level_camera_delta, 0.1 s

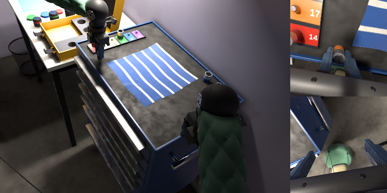R 192 589 327, 0 100 0, 35 0 -94, 110. L -142 690 847, 0 100 0, 55 0 -83, 24. Base. Camera 1688, 7 75 66, 100 -9 0

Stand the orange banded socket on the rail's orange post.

R500500500 L500462510500500500490
